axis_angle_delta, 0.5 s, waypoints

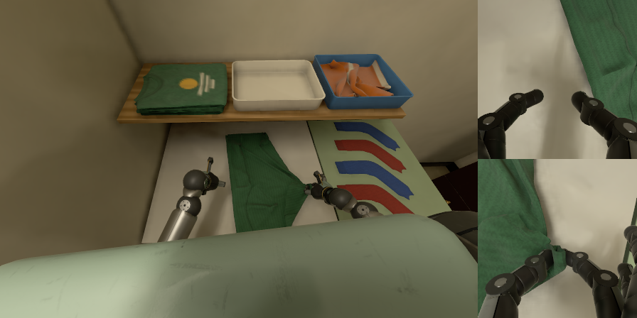R 392 -400 810, 55 -1 -84, 29 -94 20, 0, tips 0 -11 146, 23 78 145, 0 7 148, -23 77 145. L 439 71 887, 38 -16 -91, -37 -93 0, 30, tips 0 25 145, 23 -103 129, 0 -23 146, -23 -102 129. Base. Head -6 59. Camera 120 -9 1596, 51 -6 -86, -11 -99 0

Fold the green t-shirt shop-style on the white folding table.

right position: 0.0 -0.3 -1.7; rotation: -0.81 0.27 -0.52 7.3; gripper: 0.0; thumb: 0.0 3.5 -2.3; index: 0.0 0.0 0.0; middle: 0.0 -4.8 -4.0; ring: 0.0 0.0 0.0
left position: 3.1 4.4 0.4; rotation: 0.01 -0.01 1.00 10.0; gripper: 3.0; thumb: 0.0 0.0 0.0; index: 0.0 0.0 0.0; middle: 0.0 0.0 0.0; ring: 0.0 0.0 0.0
base: 0.0 0.0 0.0
